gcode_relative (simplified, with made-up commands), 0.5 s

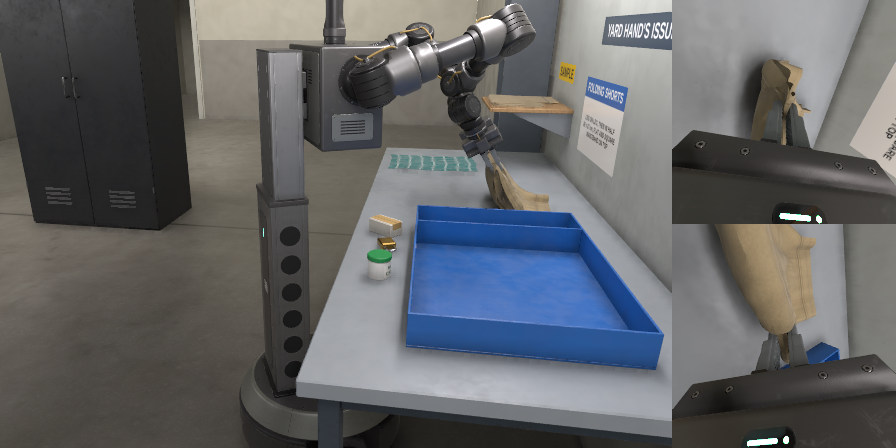R 514 -164 967, 50 -17 -85, 73 -44 52, 12. L 602 7 967, 50 -17 -85, 73 -44 52, 8. Base. Camera -435 -1537 1359, 29 90 -34, 95 -30 0

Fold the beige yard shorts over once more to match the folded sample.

T1 G91 G1 X-32.9 Y16.6 Z-36.3 A-1.1 B-2.5 C-0.3 S7.5
T2 G91 G1 X-33.0 Y16.6 Z-36.4 A-0.8 B-2.7 C0.1 S6.3
